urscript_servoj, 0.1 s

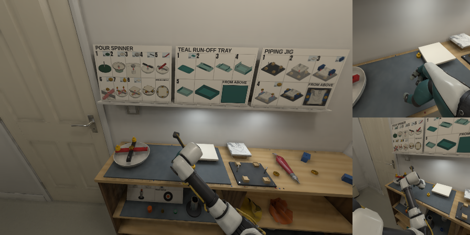R joints 11 33 117 9 -88 98, 504 -398 100, 54 30 -79, 27 -95 -18, 25, tips 15 19 124, 15 75 126, 6 44 74, -10 40 66, -21 39 60. Torso joints 345. Base. Head -38 24. Camera 83 -61 618, 71 -56 -44, -61 -79 2
servoj([0.1918, 0.5690, 2.0412, 0.1623, -1.5413, 1.7109])
rq_move(188)
set_thumb([0.015, 0.019, 0.124])
set_index([0.015, 0.075, 0.126])
set_middle([0.006, 0.044, 0.074])
set_ring([-0.010, 0.040, 0.066])
set_little([-0.021, 0.039, 0.060])
set_torso([0.345])
set_base([0.000, 0.000, 0.0000])
set_head([-0.6552, 0.4192])

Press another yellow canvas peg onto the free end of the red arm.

servoj([0.0258, 0.5849, 2.0688, -0.0830, -1.4079, 1.9778])
set_thumb([0.015, 0.018, 0.124])
set_index([0.015, 0.075, 0.125])
set_middle([0.006, 0.043, 0.074])
set_ring([-0.010, 0.040, 0.065])
set_base([0.000, 0.000, -0.0001])
